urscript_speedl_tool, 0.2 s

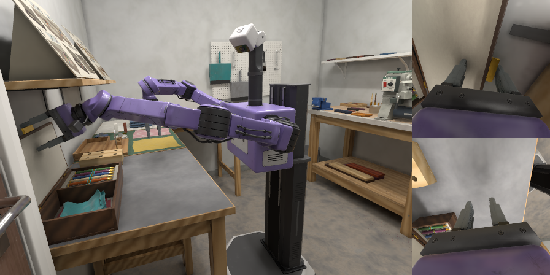R -248 232 987, 0 100 0, 95 0 30, 38. L -498 135 623, -90 34 -28, -32 -94 -10, 64. Base. Camera 376, -1 26 97, 100 5 0

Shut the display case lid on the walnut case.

speedl(in_tool([0.000, 0.000, 0.000, 0.00, 0.00, 0.00]), a=5) # right
rq_move(153) # right
speedl(in_tool([0.002, 0.011, -0.118, -0.06, 0.00, 0.02]), a=5) # left
rq_move(139) # left
set_base([0.000, 0.000, 0.00])
